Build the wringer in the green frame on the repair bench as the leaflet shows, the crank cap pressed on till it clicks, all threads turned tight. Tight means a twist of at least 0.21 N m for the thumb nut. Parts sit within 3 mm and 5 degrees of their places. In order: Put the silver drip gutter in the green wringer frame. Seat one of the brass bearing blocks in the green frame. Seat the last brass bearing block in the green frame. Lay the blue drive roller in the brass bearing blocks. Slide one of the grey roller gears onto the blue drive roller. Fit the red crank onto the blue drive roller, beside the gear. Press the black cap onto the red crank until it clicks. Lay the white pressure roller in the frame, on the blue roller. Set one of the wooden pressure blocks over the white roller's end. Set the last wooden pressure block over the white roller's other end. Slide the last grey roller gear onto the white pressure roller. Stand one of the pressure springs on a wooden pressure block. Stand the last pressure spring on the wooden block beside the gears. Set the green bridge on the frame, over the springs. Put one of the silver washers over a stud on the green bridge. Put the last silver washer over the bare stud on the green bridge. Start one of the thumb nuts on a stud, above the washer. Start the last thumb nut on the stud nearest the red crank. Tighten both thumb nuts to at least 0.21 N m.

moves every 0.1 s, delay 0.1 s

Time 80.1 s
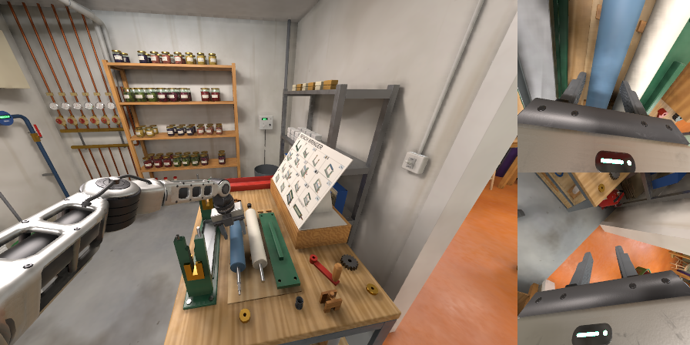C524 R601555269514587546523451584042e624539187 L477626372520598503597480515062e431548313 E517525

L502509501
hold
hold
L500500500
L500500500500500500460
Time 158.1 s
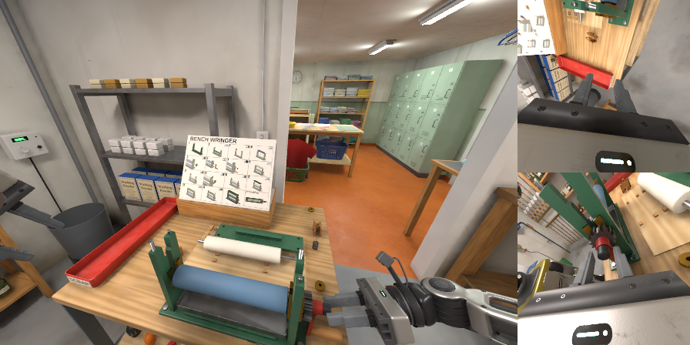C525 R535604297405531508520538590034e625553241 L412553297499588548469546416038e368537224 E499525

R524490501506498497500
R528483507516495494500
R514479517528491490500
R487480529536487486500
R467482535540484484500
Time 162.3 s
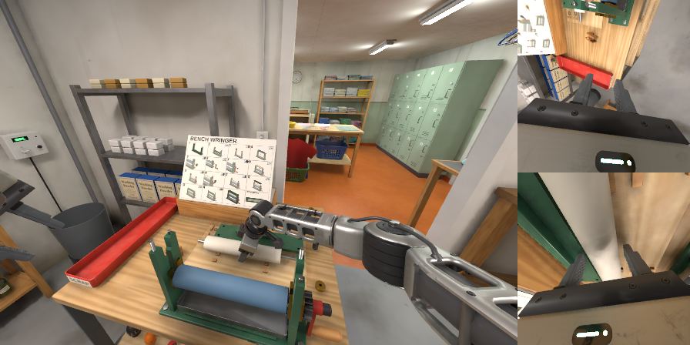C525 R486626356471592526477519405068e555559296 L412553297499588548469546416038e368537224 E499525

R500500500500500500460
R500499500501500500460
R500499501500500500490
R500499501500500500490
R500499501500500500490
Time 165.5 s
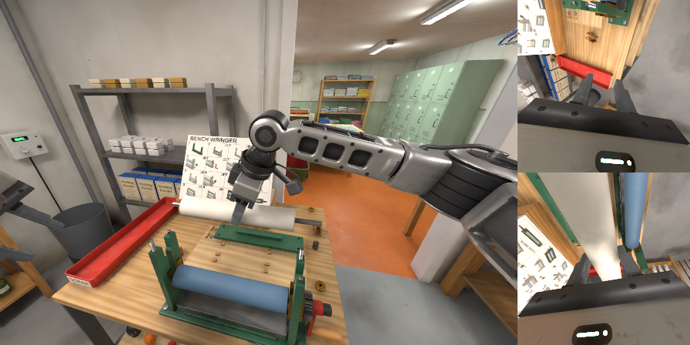C525 R487565329469594517477510403050e571528297 L412553297499588548469546416038e368537224 E499525

R497499485
R494502471500500501500
R492504461
R493506461501500501500e503497499
R494511470
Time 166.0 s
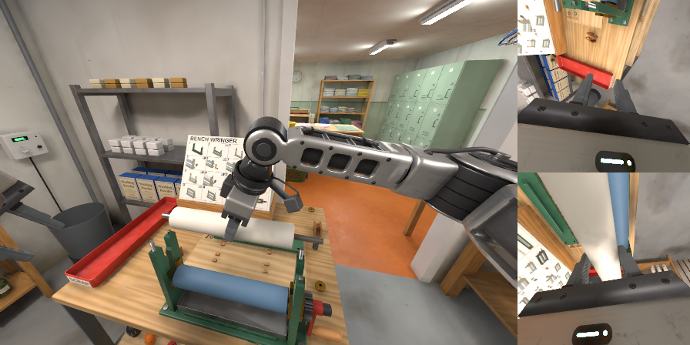C525 R484568315469593518477511403050e572528297 L412553297499588548469546416038e368537224 E499525

R497514482
R499515492
R500514497
R500517499
R500521500
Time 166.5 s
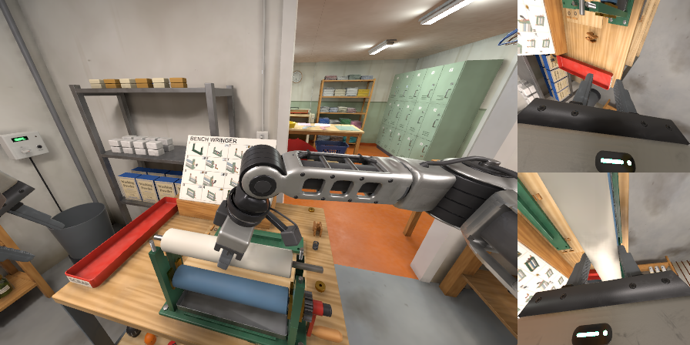C525 R482578310468593518477511403050e572532297 L412553297499588548469546416038e368537224 E499525

R501519499
R500513499
R500513500
R500515500
R501514500500500501500
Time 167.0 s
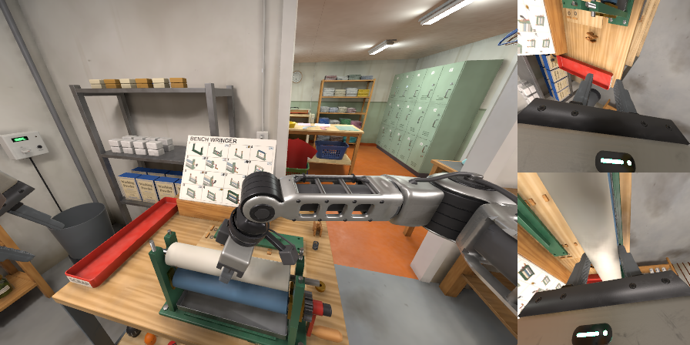C525 R482588310469593517477511403050e572538297 L412553297499588548469546416038e368537224 E499525

R501511500
R501507500
R500505500
R500503500
hold
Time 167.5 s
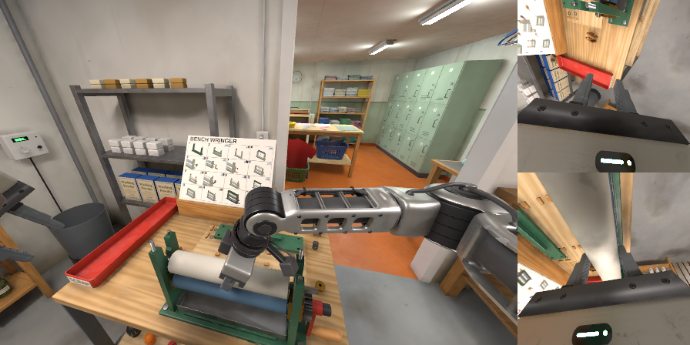C525 R482593310467593518477510403050e573541297 L412553297499588548469546416038e368537224 E499525

hold
R499502500500500498512
hold
hold
R501501500
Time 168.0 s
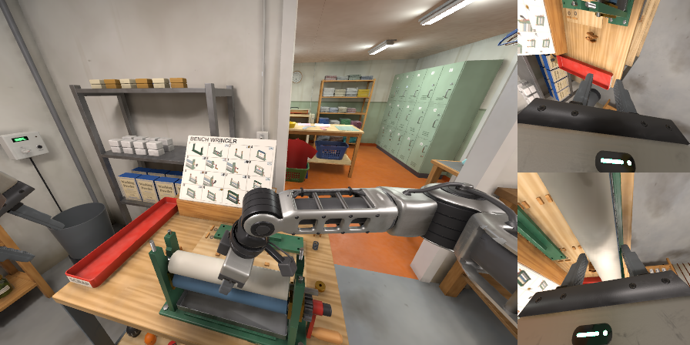C525 R482593310468593518477511403062e572541297 L412553297499588548469546416038e368537224 E499525

R503495499 L502504506499498499500
R506486497e506489499 L504513518497494497500
R509474495e508483498 L506522531495488494491
R513462493e513476496 L508530540493482491500
R518454493502501498500e513474495 L510534545491477490500
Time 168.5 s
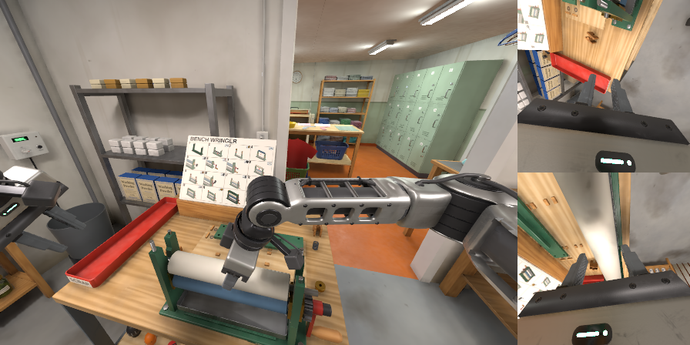C525 R486582308469593518477511403062e576534296 L415562309499591541488541410029e369530234 E499525

R522451494503502497500e514473493 L510535547490474490500
R532459496504502496500e524474488 L510535547489471490500
R547473496505502495500e536484482 L510536547489470490500
R558484496505503495500e545494476 L511535547489469492500
R562489496505503495500e549497470 L511536546489469493500
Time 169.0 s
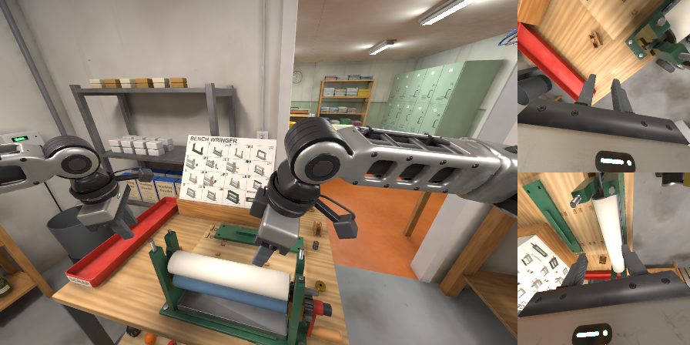C525 R507564305476593527474521406062e591524288 L420581334499598520542519411029e381522262 E499525

R562491496505503495500 L510537545489470495500
R561491496506503494500 L509539543490472496500
R562492497506503494500 L508539535492476498500
R562492500505503494500 L506538524494481499500
R562492503505503494500 L504531513496486499500
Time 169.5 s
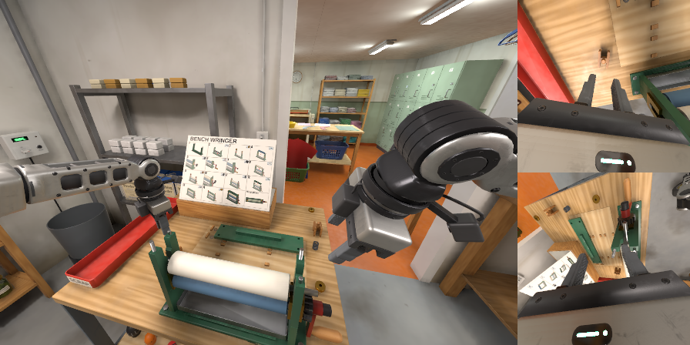C525 R540559304486592538472533410062e615526266 L425602353500600502579501438029e401531285 E499525

R562492505505503494500 L501521505498492500500
R562493501505503495500 L500511501500496500500
R560493495505503496500 L500504500
R554493490504502496500 L500501500
R545494488503502496500
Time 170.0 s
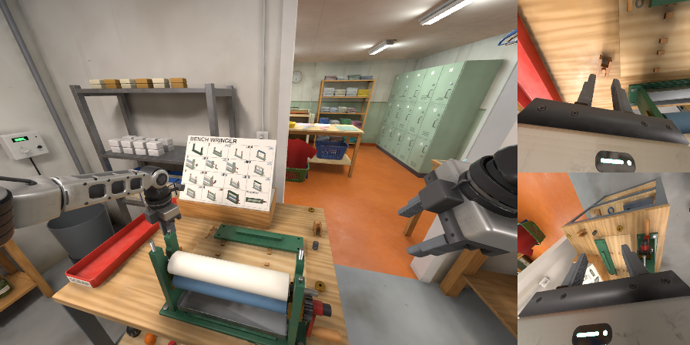C525 R571555302496589546471543415062e627533237 L425608354500600500583500445029e404535287 E499525

R533495489
R521497493501501498500
R512498498
R505500500
hold
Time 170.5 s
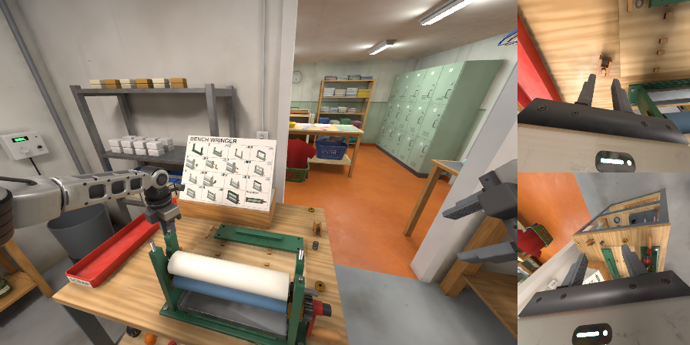C525 R582554299499588548471546416062e628536225 L425608354500600500583500445029e404535287 E499525

R500500500
hold
L500506500
L500518499499500500500
L500526499e506511504
L500527500e506511503
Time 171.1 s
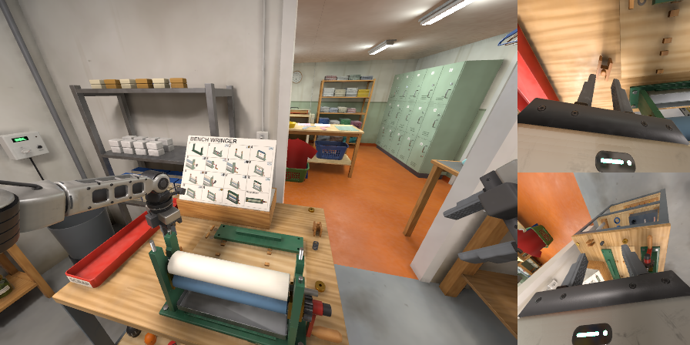C525 R582554299499588548471546416062e628536225 L425614354500600499583500445029e406538288 E499525

L500522500e504510501
L500516500
L500509501
L500504500
hold
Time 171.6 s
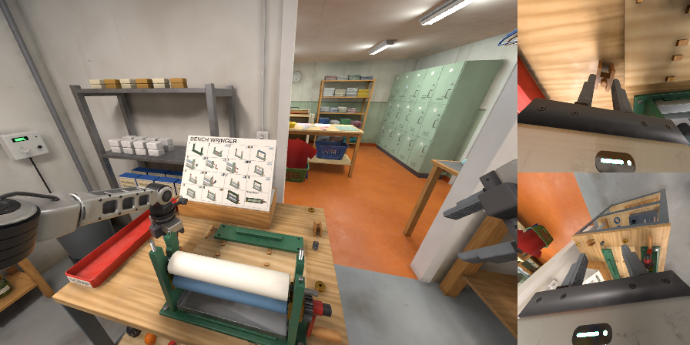C525 R582554299499588548471546416062e628536225 L425622354500600499583500445029e407542289 E499525

L500499500500500500471
hold
hold
hold
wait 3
L500488500
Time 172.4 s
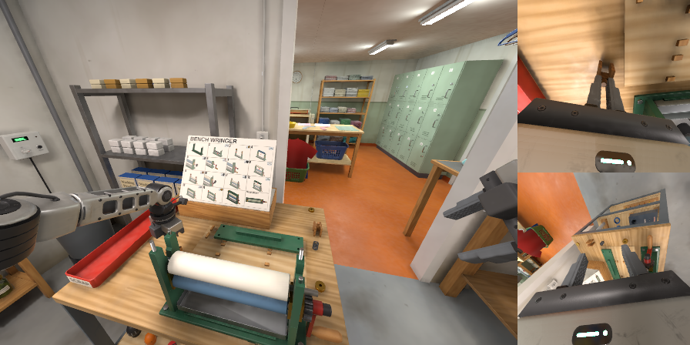C525 R582554299499588548471546416062e628536225 L425622354500600499583500445010e407542289 E499525

L500473500500499500500
L500456500500497500500
L501446498500495500500e492469494
L507442492500493500500
L514442484500492500500
